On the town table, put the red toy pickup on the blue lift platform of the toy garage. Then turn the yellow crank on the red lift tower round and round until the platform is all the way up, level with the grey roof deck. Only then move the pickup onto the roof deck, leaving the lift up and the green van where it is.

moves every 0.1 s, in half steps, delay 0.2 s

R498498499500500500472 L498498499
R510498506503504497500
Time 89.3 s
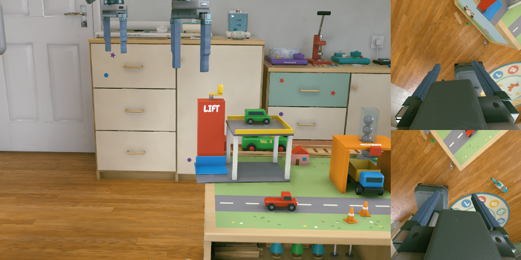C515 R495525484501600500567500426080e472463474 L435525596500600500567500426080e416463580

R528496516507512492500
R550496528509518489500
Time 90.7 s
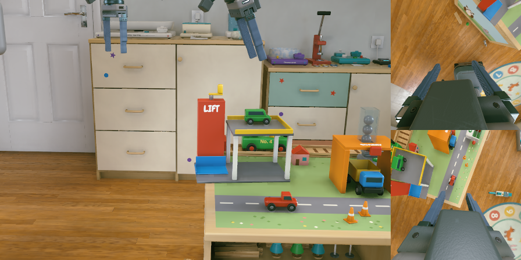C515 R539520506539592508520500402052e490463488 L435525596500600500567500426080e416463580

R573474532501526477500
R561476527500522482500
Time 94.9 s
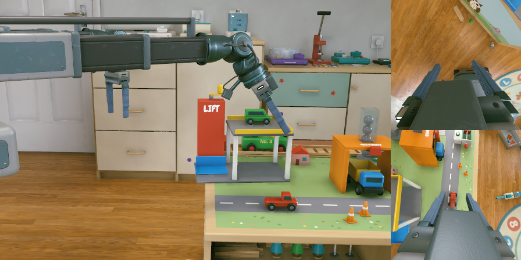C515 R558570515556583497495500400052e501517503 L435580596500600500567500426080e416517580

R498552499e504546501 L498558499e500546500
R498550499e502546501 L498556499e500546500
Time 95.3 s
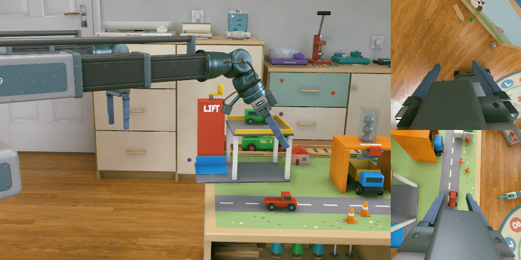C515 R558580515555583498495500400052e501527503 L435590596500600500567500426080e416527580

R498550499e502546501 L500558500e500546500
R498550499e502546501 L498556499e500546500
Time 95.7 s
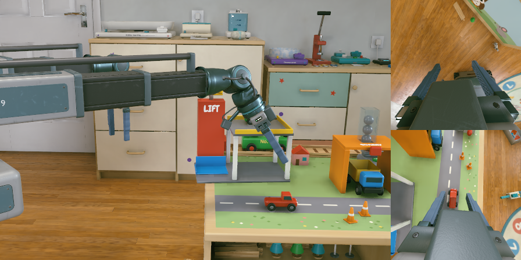C515 R558590515555583498495500400052e501537503 L435600596500600500567500426080e416537580

R500550500e503546503 L500556500e500546500
R498548499e500546503 L500554500e500546500
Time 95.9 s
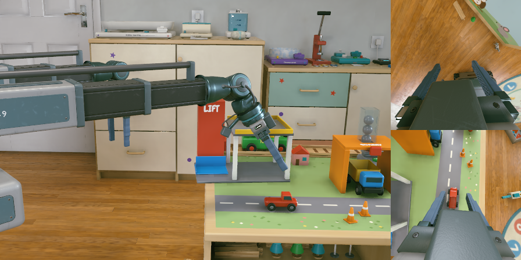C515 R558595515555583498495500400052e501542503 L435605596500600500567500426080e416542580

R498544499e496546502 L500550500e500546500
R497536500e493546502 L498542499e500546500
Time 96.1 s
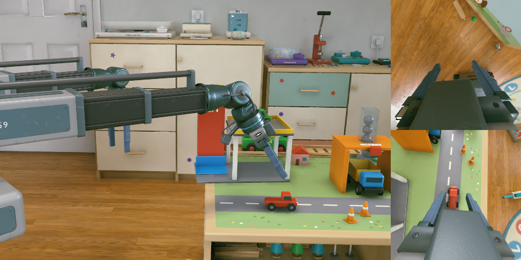C515 R558600515556583497495500400052e501548503 L435610596500600500567500426080e416548580

R499528502e496534502 L498532499e500534500
R498518499e499522502 L498520499e500522500
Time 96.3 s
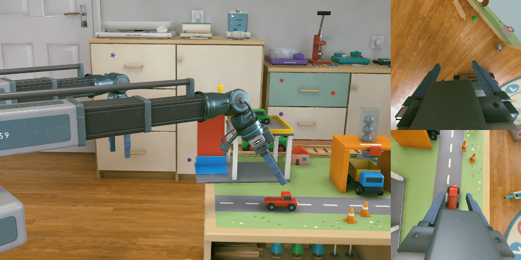C515 R558604515557582497495500400052e501552503 L435615596500600500567500426080e416552580

R501508498e502512501 L500508500e500512500
hold
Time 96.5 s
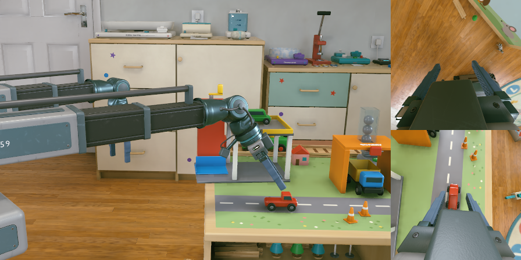C515 R558607515557582497495500400052e500555504 L435618596500600500567500426080e416555580

hold
hold
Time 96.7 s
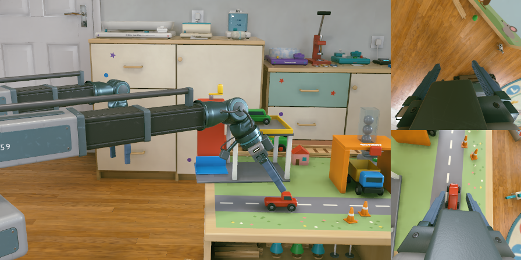C515 R558608515557582497495500400052e501556504 L435619596500600500567500426080e416556580

R503496505
R506496511
R505496510500498500500
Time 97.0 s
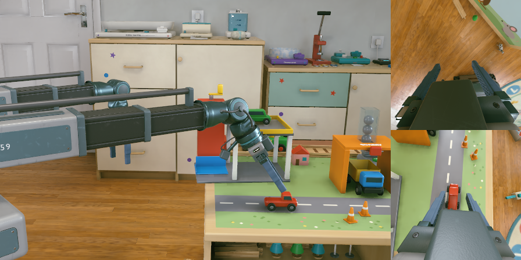C515 R558607515557582497495500400052e501556504 L435618596500600500567500426080e416556580

hold
hold
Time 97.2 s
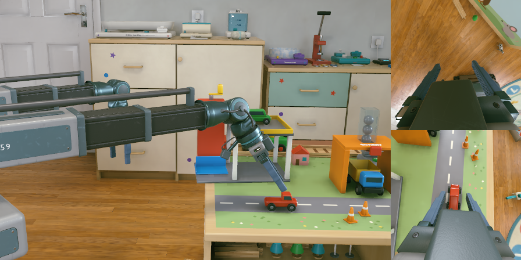C515 R559607516557582497495500400052e502556505 L435618596500600500567500426080e416556580

L498498499
R500506500e500510503 L498508499e500510500
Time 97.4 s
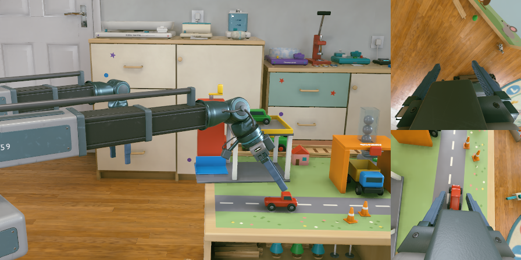C515 R559607517557582498496500400052e502556505 L435618596500600500567500426080e416556580

R500522500e500528503 L498524499e500528500
R500540500e503540503 L500542500e500540500
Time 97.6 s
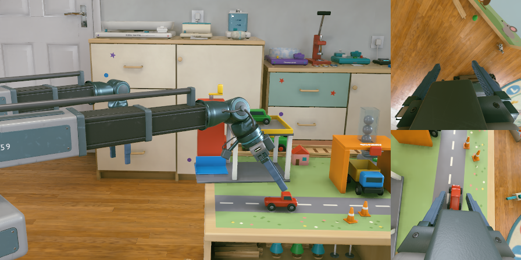C515 R559608517557582498496500400052e502556505 L435619596500600500567500426080e416556580

R498548499e504546501 L499550502e500546500
R498548499e504546501 L497550500e500546500
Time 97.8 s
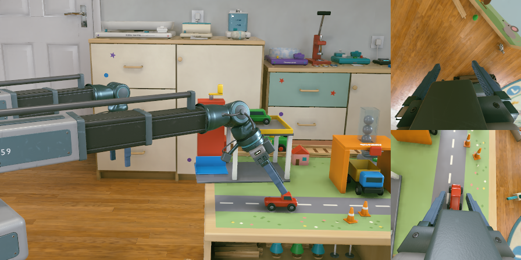C515 R559612517557582498496500400052e502560505 L435623596500600500567500426080e416560580

R498540499e499546502 L498542499e500546500
R500524500e499530502 L500526500e500530500
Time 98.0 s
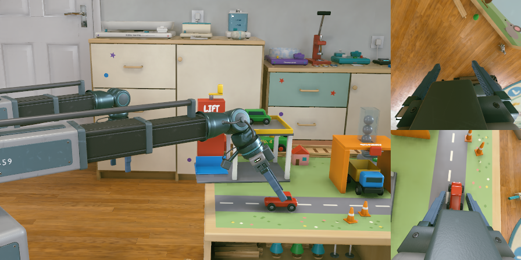C515 R559617517556583498496500400052e502565505 L435628596500600500567500426080e416565580

L500508500
hold
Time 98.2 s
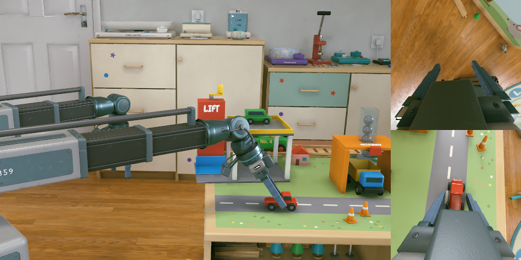C515 R559621517557582498496500400052e502569505 L435632596500600500567500426080e416569580

hold
hold
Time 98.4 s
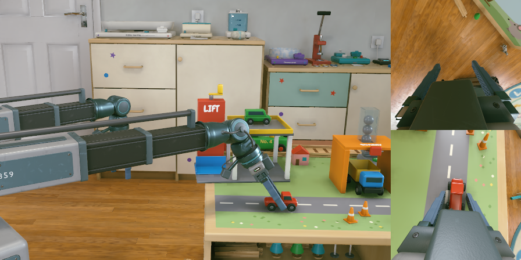C515 R559621517557582498496500400052e502569505 L435632596500600500567500426080e416569580

R498496499500500500473
hold
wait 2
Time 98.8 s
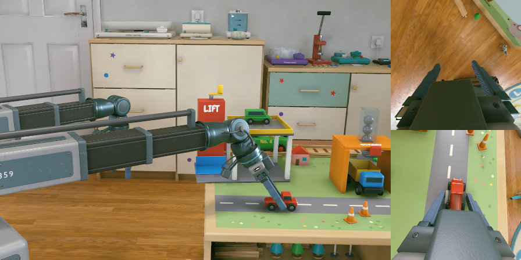C515 R559621517557582498496500400052e502569505 L435632596500600500567500426080e416569580

hold
hold
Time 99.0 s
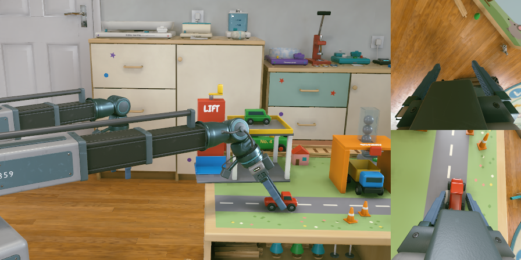C515 R559621517557582498496500400036e502569505 L435632596500600500567500426080e416569580

R500496500500500500493
hold
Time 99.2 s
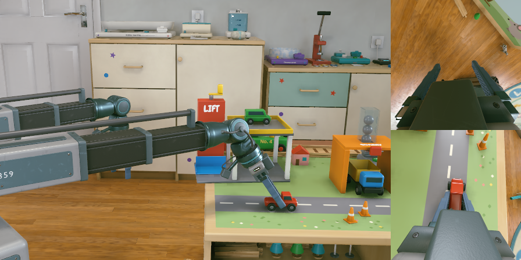C515 R559621517557582498496500400030e502569505 L435632596500600500567500426080e416569580

hold
hold
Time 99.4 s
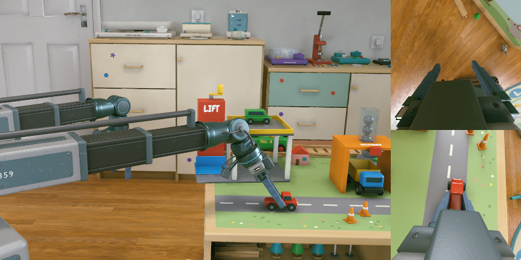C515 R559621517557582498496500400029e502569505 L435632596500600500567500426080e416569580

R497492500 L498492499
R497482500e499486502 L498484499e500486500
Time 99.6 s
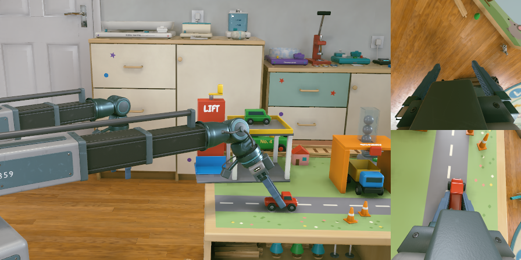C515 R559621517557582498496500400029e502569505 L435632596500600500567500426080e416569580

R498474499e499480502 L500476500e500480500
R500478500e502482501 L500478500e500482500
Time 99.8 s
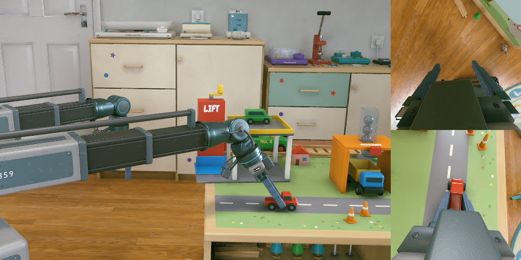C515 R559620517557582498496500400029e502568505 L435632596500600500567500426080e416568580

hold
hold
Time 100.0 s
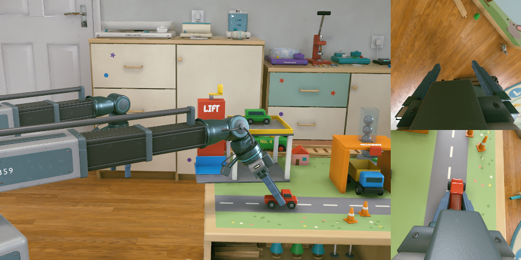C515 R559618517557582498496500400029e502566505 L435629596500600500567500426080e416566580

R498496499
hold
